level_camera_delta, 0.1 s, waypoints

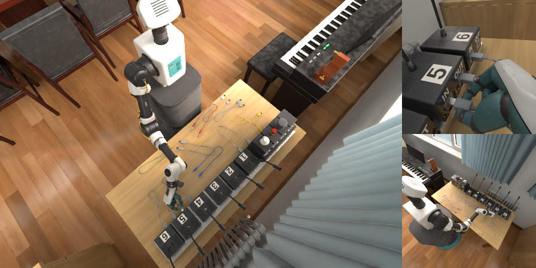R -125 1149 -9, 49 71 -50, -70 -3 -71, 6, tips 17 31 124, 16 59 125, 7 45 62, -10 43 56, -22 42 51. Base. Camera 1199, 0 94 35, 100 0 0

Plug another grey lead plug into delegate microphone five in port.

R502500498500500500494t500512497i502489496m500500500r500500501l501500500 B500500500
